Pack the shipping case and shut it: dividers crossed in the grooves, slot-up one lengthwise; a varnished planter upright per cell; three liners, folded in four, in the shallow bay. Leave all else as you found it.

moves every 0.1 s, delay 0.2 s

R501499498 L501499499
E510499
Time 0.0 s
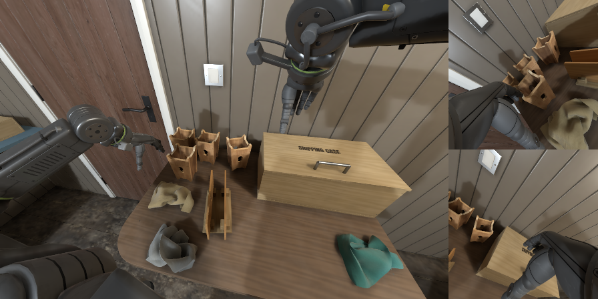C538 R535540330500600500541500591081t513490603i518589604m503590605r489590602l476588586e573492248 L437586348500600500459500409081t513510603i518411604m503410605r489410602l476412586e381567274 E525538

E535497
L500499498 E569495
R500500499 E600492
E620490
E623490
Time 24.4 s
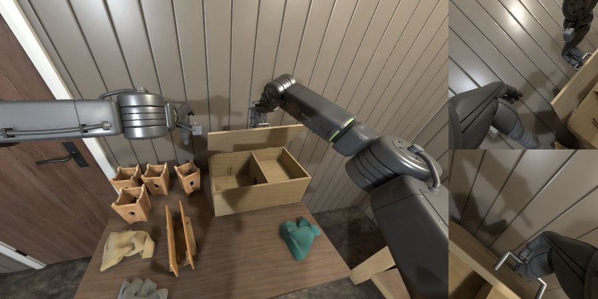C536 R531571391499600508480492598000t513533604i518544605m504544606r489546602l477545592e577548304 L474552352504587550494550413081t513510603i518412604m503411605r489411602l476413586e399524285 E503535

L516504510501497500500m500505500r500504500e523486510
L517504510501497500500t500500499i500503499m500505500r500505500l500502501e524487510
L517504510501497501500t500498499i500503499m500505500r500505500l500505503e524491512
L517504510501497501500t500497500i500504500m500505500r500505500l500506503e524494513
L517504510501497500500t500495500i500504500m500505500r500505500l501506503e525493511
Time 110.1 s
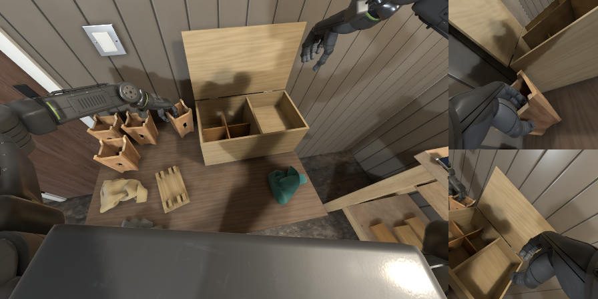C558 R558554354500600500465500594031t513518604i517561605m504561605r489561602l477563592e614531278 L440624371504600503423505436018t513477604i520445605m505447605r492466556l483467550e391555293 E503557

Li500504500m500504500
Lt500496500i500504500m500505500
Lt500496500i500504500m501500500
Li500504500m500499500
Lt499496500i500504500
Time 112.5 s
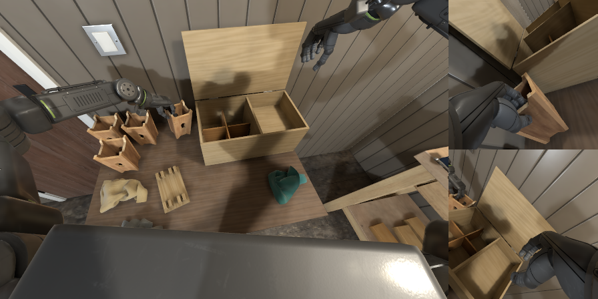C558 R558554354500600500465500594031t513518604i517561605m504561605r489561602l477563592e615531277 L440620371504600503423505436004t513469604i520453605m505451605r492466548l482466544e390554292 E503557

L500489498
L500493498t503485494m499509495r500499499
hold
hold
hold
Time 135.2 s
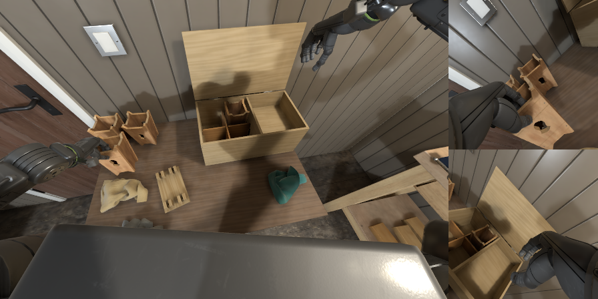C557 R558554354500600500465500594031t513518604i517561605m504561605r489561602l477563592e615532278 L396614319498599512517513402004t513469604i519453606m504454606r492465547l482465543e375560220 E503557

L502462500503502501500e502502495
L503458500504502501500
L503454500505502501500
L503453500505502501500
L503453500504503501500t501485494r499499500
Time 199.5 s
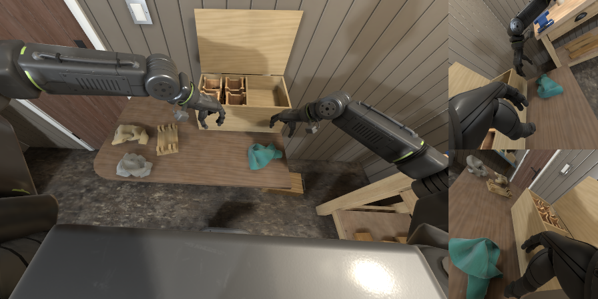C558 R557620349500600500424500565066t513500605i520579606m505578605r492534556l482533550e615576273 L491592333500600500410500457030t512482604i520440605m505439605r492466555l482468550e401531299 E503557

R499519504500495500500t500503500m500495500
R499519504501495500500t500505500i500494500m500495500
R498519503501496500500t500508500i500496500m500495500
R498520502500497500500t500503500i500496500m500495500
R499520501500498499500t500503500i500496500m500495500
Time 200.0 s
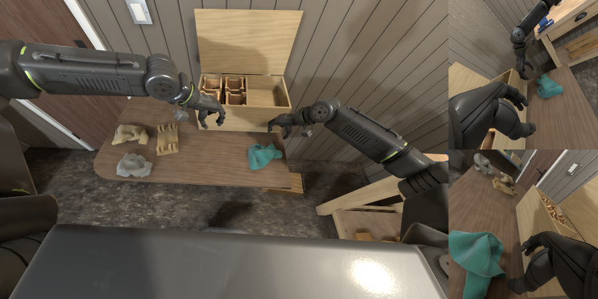C558 R557628352500600500420500560049t513509605i520570606m505571605r492534556l482533550e612579275 L491592333500600500410500457030t512482604i520440605m505439605r492466555l482468550e401531299 E503557

R499521501t500503500i500498500m500498500r500500499
R499521501t501512498i499494499m500495499r500500498l500500499
R499521500t500501500i500498500m500499500r500500499l501500500
R500521500i500499500l500500501
R500521499r500500501l500500501
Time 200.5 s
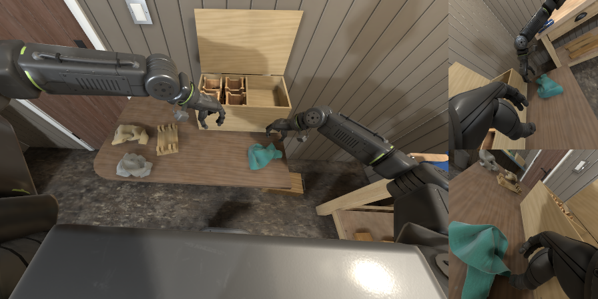C558 R556638352500600500418500558033t513519604i519564605m505564605r492534555l482533549e610583276 L491592333500600500410500457030t512482604i520440605m505439605r492466555l482468550e401531299 E503557

R500522499t500498500
R500521499
R499519499
R499515498
R499509498
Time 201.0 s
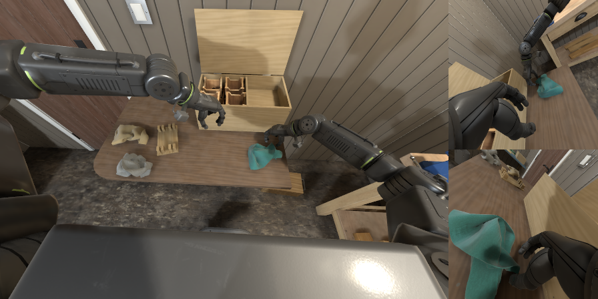C558 R556647353500600500418500558038t513514605i520565605m505565605r492534555l482533550e608587276 L491592333500600500410500457030t512482604i520440605m505439605r492466555l482468550e401531299 E503557

R500504499
hold
hold
hold
hold
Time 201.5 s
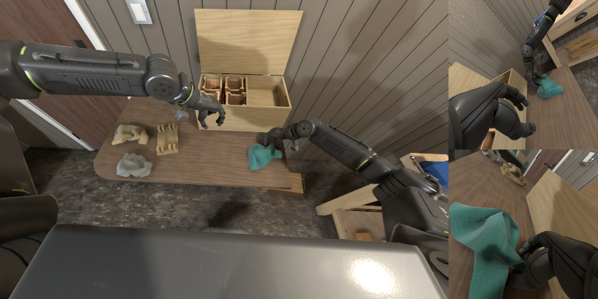C558 R556650352500600500418500558038t513514605i520565605m505565605r492534555l482533550e607588276 L491592333500600500410500457030t512482604i520440605m505439605r492466555l482468550e401531299 E503557

Rt500501500i500499500
Rt500505500i500495500m500495500
hold
Rt500505500i500495500m500495500
Rt500505500i500495500m500495500
Rt500505500i500495500m500495500
Rt500505500i500494500m500495500
Rt500505500i500494500m500495500
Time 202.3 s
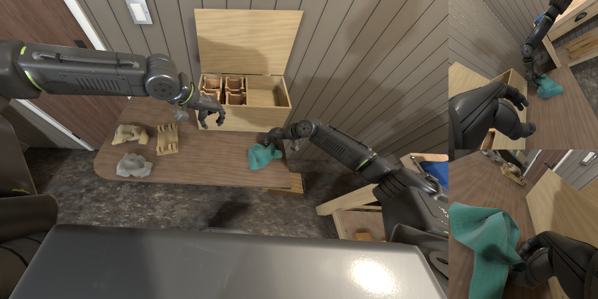C558 R556650352500600500418500558025t513521605i520557606m505558605r492534555l482533550e607588276 L491592333500600500410500457030t512482604i520440605m505439605r492466555l482468550e401531299 E503557

Rt500505500i500494500m500495500
Rt500505500i500494500m500495500
Rt500505500i500494500m500495500
Rt500505500i500494500m500495500
Rt500505500i500494500m500495500
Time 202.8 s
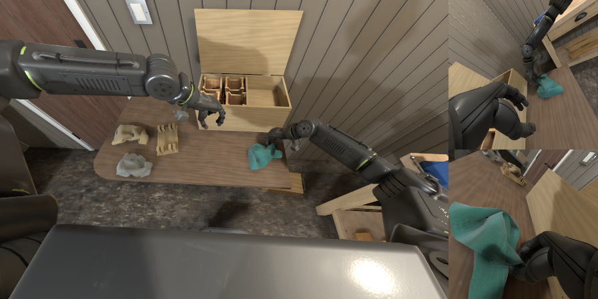C558 R556650352500600500418500558007t513529605i520548606m505549605r492534555l482533550e607588276 L491592333500600500410500457030t512482604i520440605m505439605r492466555l482468550e401531299 E503557

Rt500506500i500493499m500495500
Rt500506500i500494498m500495500
Rt500507499m500494499
Rt500506499m500494499
Rt501512497i498496499m500495498l500500499
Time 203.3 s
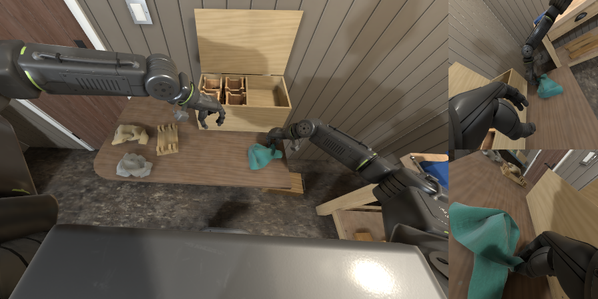C558 R556650352500600500418500558000t512531606i521540605m505544606r492534555l482533550e607588276 L491592333500600500410500457030t512482604i520440605m505439605r492466555l482468550e401531299 E503557

Rt502521493i497493497m499492495r500500498l500500498
Rt503528488i496490495m499489492l501500498
Rt503528489i495488495r500500497l501500498
Rl501501498
Rm502490494r500500498
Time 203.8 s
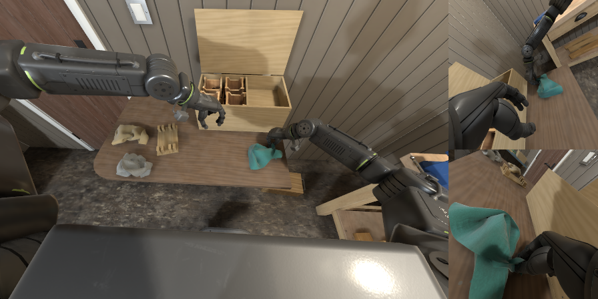C558 R556650352500600500418500558000t511534605i520541605m502542605r492533553l482533548e607588276 L491592333500600500410500457030t512482604i520440605m505439605r492466555l482468550e401531299 E503557

Ri494490495m503490495r500500498l500500498
Rr500500498l500500498
Rt503524489m501489494r500500498
Rr500500498l500500498
Rr500500498
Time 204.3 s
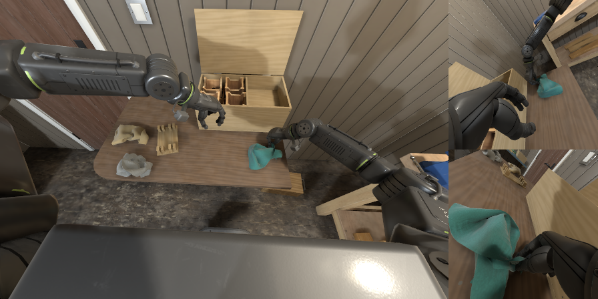C558 R556650352500600500418500558000t512537605i522540605m502542605r492533550l482534545e607588276 L491592333500600500410500457030t512482604i520440605m505439605r492466555l482468550e401531299 E503557

Rr500501498l500501498
R499498499
R499494498
R499490498r500501499l500501499
R499484497
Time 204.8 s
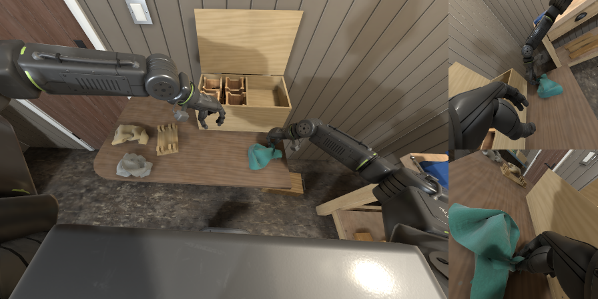C558 R556649352500600500418500558000t513537605i522540605m504542605r492534548l482535543e607588276 L491592333500600500410500457030t512482604i520440605m505439605r492466555l482468550e401531299 E503557

R498479497e506490501
R498476496r499501500e507488501
R498475496
R498474496
R498474496
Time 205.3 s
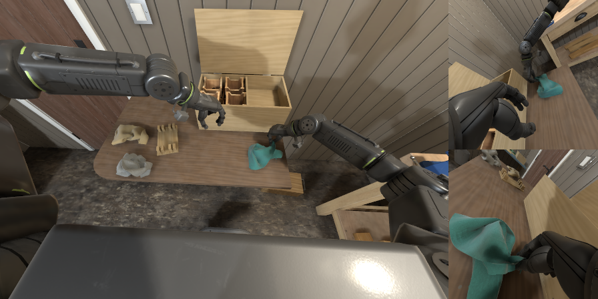C558 R556641351500600500418500558000t513537605i522540605m504542605r491535547l482535542e610584275 L491592333500600500410500457030t512482604i520440605m505439605r492466555l482468550e401531299 E503557

R498474496
R498476496
R498481497
R498486497
R499491498
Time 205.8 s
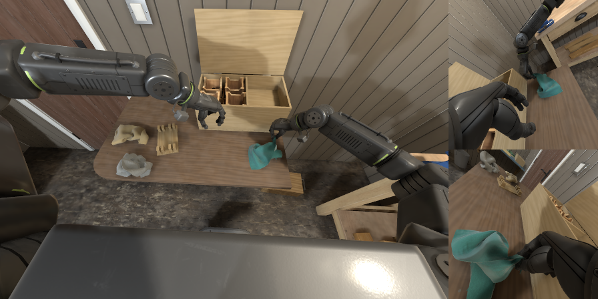C558 R555631350500600500418500558000t513537605i522540605m504542605r491536547l482535542e612580275 L491592333500600500410500457030t512482604i520440605m505439605r492466555l482468550e401531299 E503557

hold
hold
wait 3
R499495499 L497500498501500499500i500499500
R497491498500500501500 L495501496501501497500t500501500i500498500m500499500
R495483497501501501500 L490502494502501495500
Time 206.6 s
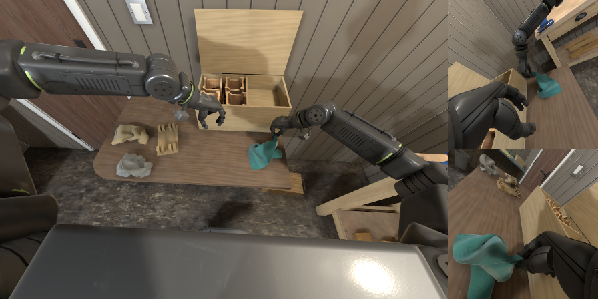C558 R555629350500600500418500558000t513537605i522540605m504542605r491536547l482535542e613579275 L491592333500600500410500457030t512482604i520440605m505439605r492466555l482468550e401531298 E503557

R493477495501502501500 L486503492503502492500t500503500i500498500m500498500
R491468494501503501500 L481504490504502490500
R490461494501503502500 L478505488505503488500t500503500i500498500m500497500
R489455493502504502500 L475506486505504486500i500498500
R488452493502504503500 L473507486506504485500t500502500i500497500m500498500
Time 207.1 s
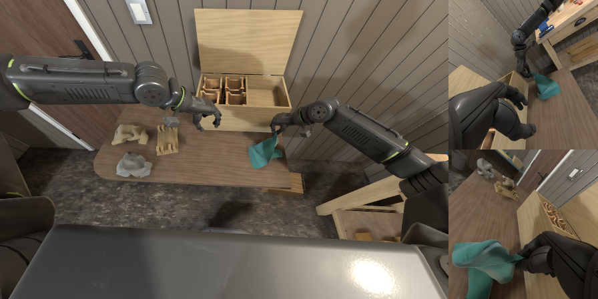C558 R552621349499600501420499560000t513537605i522540605m504542605r491536547l482535542e614576274 L486593331509599504409510459035t512485604i520437605m505437605r492466555l482468550e391537291 E503557

R487451492502504502500 L472508485506504484500t500503500m500498500
R487451492501504502500 L472508485506504484500i500498500m500498500
R488450492501504502500e502483506 L473508485506504484500t501503500i500497500m500497500
R488450493502504503500e501482507 L473507486506504484500
R489450493502504503500 L474507487506504485500t500503500i500497500m500497500
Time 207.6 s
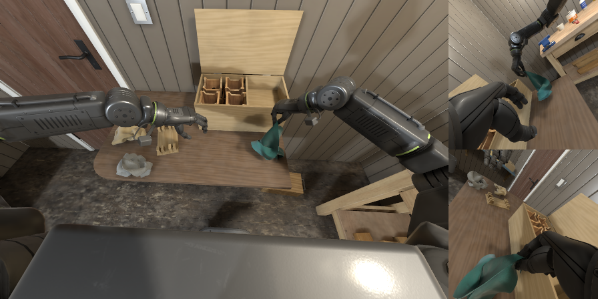C558 R547599346496600504424494565000t513537605i522540605m504542605r491536547l482535542e616570276 L475596325534594511412535467042t512488604i520433605m505433605r492466555l482468550e379548274 E503557

R489450493502504503500 L476507488506503486500
R489450493502505503500 L479506489505503488500t500502500i500498500m500498500
R489450494503505503500 L483504491504502491500
R489450494504505504500e496482510 L488502494503502493500t500501500
R489450494504505504500e497475509 L492501496503501495500
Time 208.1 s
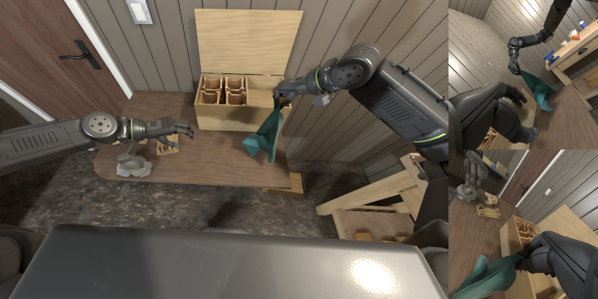C557 R543580344493599507428490569000t513537605i522540605m504542605r491536547l482535542e615563279 L466599321550585515419552473048t513491604i520430605m505430605r492466555l482468550e374555260 E503557

R490450494504505504500e500470506
R490450495504505504500e499466506
R491450495504505504500e497466505 L500500498
R490450495504505504500e495465505
R491452495504505503500e495467504
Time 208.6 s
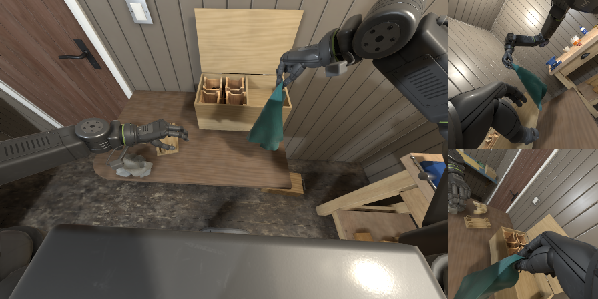C558 R538557342488598514435481573000t513537605i522540605m504542605r491536547l482535542e615551282 L464599320555582517422558476049t513492604i520430605m505430605r492466555l482468550e373555257 E503557

R491456495504505503500e496470502
R493462495503504503500e496474501
R494469496502503503500e496477500
R496477496502502502500e497482499
R498484497e499485497
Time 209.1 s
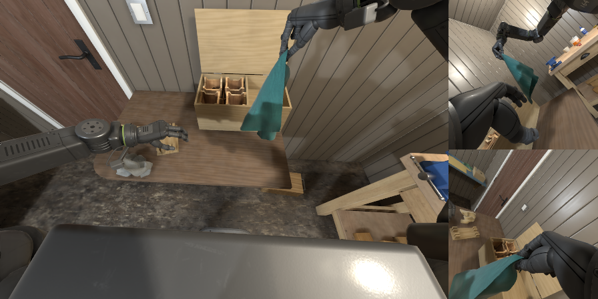C557 R534542341485597519440476576000t513537605i523540605m504541605r491536547l482535542e613539283 L464599320555582517422558476049t513492604i520430605m505430605r492466555l482468550e373555257 E503557

R499492498501501501500e500493498
hold
hold
R501499499
hold
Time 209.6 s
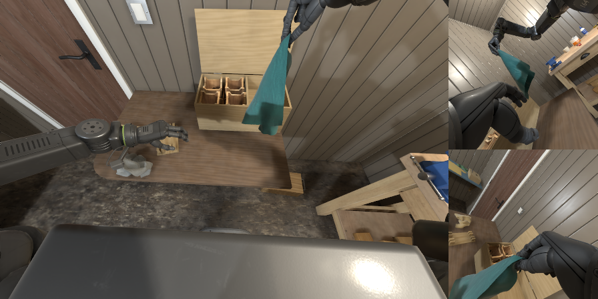C557 R533537341484596521442474577000t513537605i523540605m504541605r491536547l482535542e613535282 L464599320555582517422558476049t513492604i520430605m505430605r492466555l482468550e373555257 E503557

hold
hold
hold
R502500498 L501500499
hold
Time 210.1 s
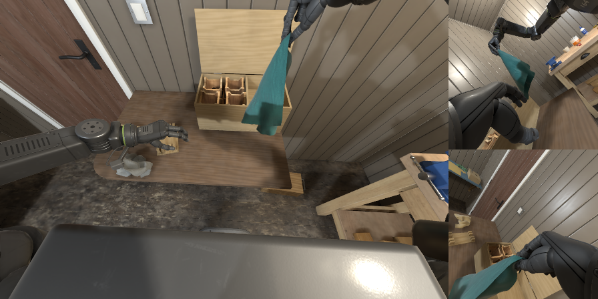C557 R533536341484596521442474577000t513537605i523540605m504541605r491536547l482535542e613535282 L464599320555582517422558476049t513492604i520430605m505430605r492466555l482468550e373555257 E503557

hold
L501499499
hold
hold
hold
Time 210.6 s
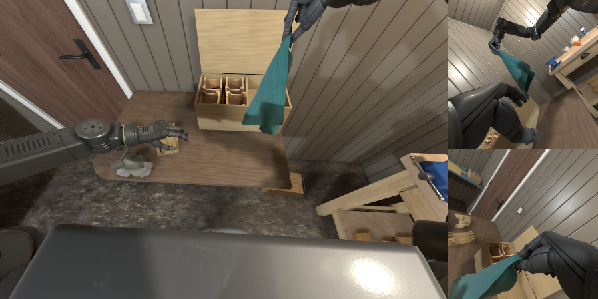C557 R534537341484596521442474577000t513537605i523540605m504541605r491536547l482535542e613536282 L464599320555582517422558476049t513492604i520430605m505430605r492466555l482468550e373555257 E503557

hold
hold
hold
hold
hold
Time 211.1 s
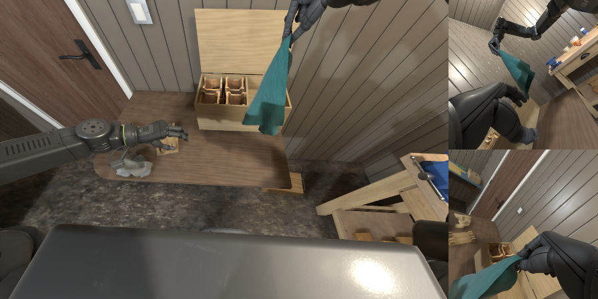C557 R534537341484596521442474577000t513537605i523540605m504541605r491536547l482535542e613536282 L464599320555582517422558476049t513492604i520430605m505430605r492466555l482468550e373555257 E503557

hold
hold
hold
hold
hold
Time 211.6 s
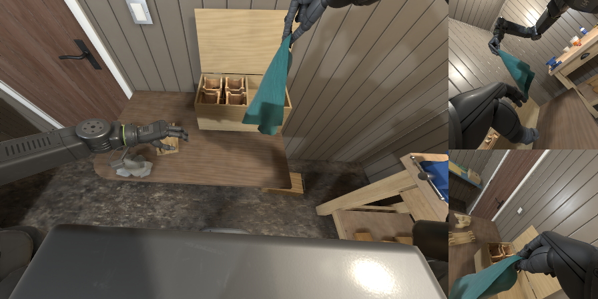C557 R534537341484596521442474577000t513537605i523540605m504541605r491536547l482535542e613536282 L464599320555582517422558476049t513492604i520430605m505430605r492466555l482468550e373555257 E503557

hold
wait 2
R500500499500501500500
L501499499
hold
L502499499500500501500
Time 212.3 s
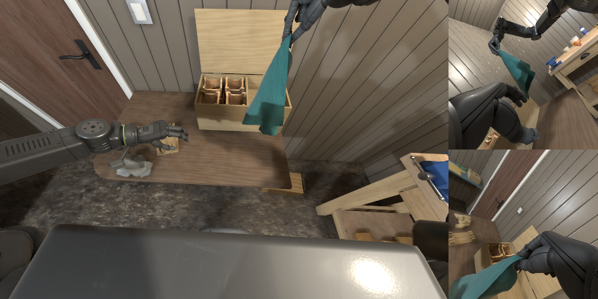C557 R534537341484597521442474577000t513537605i523540605m504541605r491536547l482535542e613536282 L464599320555582517422558476049t513492604i520430605m505430605r492466555l482468550e373555257 E503557

R500500499
L501499499501500501500
R499500499500501500500 L501499499
hold
R499500500
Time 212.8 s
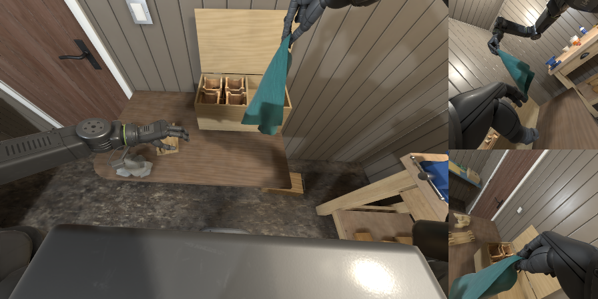C557 R533537341484597521442474577000t513537605i523540605m504541605r491536547l482535542e613536282 L464599320554582518421557476049t513492604i520430605m505430605r492466555l482468550e373555258 E503557

R499500500500502500500 L502499499501500501500
R499501500
R498502500501503500500 L504499500501500502500
R497502500501503500500 L504499500502500502500
R496502501500504500500 L505498500502499503500
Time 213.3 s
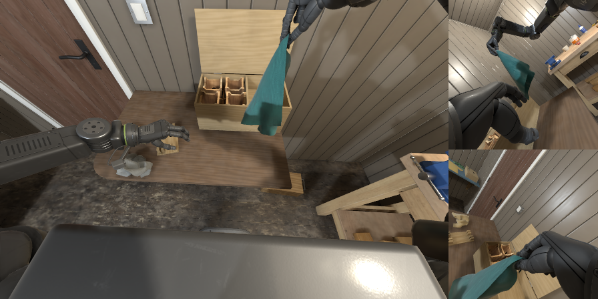C557 R533537341485597521444474579000t513537605i523540605m504541605r491536547l482535542e612535283 L465599320553583518421556477049t513492604i520430605m505430605r492466555l482468550e373555258 E503557

R496503501500504500500 L506498500503499503500
R495504501500505500500 L506498499503499504500
R495504502500506500500 L507498500503499504500
R494504502500506500500e496496504 L508497500504499504500
R493504502500506500500e495492503 L509497500504499505500
